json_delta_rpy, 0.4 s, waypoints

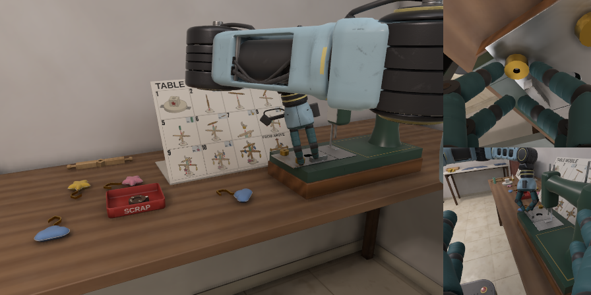R 368 -337 265, 19 98 -7, 98 -20 -9, 112, tips 19 -66 131, 19 66 131, -19 66 131, -19 -66 131. L 480 73 96, -13 -23 -97, 88 -48 0, 23, tips 20 19 131, 19 -20 131, -19 -9 128, -19 8 128. Camera -162 516 370, 90 -30 -31, -33 -94 -2

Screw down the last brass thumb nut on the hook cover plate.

{"right": {"position": {"x": 0.1, "y": 0.1, "z": 0.0}, "rotation": {"roll": -0.1, "pitch": 0.0, "yaw": 0.0}}, "left": {"position": {"x": 0.1, "y": 0.2, "z": 0.8}, "rotation": {"roll": 0.0, "pitch": 0.0, "yaw": 0.2}, "grip": 0.28, "thumb": {"thumb_x": -1.0, "thumb_y": 4.1, "thumb_z": -0.1}, "index": {"index_x": 0.0, "index_y": -3.9, "index_z": -0.1}, "middle": {"middle_x": 0.0, "middle_y": -12.4, "middle_z": 3.2}, "ring": {"ring_x": 0.0, "ring_y": 13.5, "ring_z": 3.2}}}
